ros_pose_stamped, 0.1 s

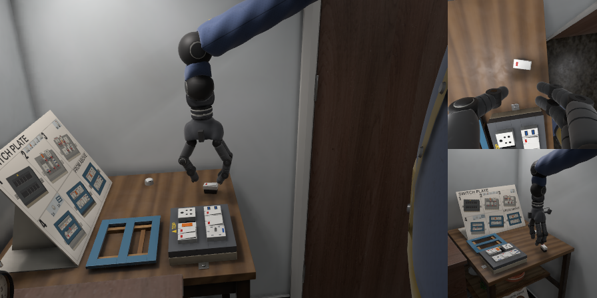R 686 -477 88, -4 -1 -100, -94 -35 4, 54, tips 0 -39 177, 15 37 178, -15 37 179. Base. Camera 194 372 567, 42 -82 -38, -89 -45 -3
pose: {position: {x: 0.6865, y: -0.4770, z: 0.0876}, orientation: {x: 0.822, y: -0.569, z: -0.011, w: 0.016}}
gripper: {position: 0.0535}
thumb: {thumb_x: 0.0000, thumb_y: -0.0389, thumb_z: 0.1771}
index: {index_x: 0.0152, index_y: 0.0372, index_z: 0.1783}
middle: {middle_x: -0.0152, middle_y: 0.0371, middle_z: 0.1786}
base: {forward: 0.0000, left: 0.0000, turn_left: 0.000}

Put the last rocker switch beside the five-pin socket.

pose: {position: {x: 0.7030, y: -0.5125, z: 0.0784}, orientation: {x: 0.813, y: -0.582, z: 0.000, w: 0.006}}
thumb: {thumb_x: 0.0000, thumb_y: -0.0392, thumb_z: 0.1772}
index: {index_x: 0.0152, index_y: 0.0374, index_z: 0.1786}
middle: {middle_x: -0.0152, middle_y: 0.0373, middle_z: 0.1787}
base: {forward: -0.0001, left: -0.0001, turn_left: 0.000}
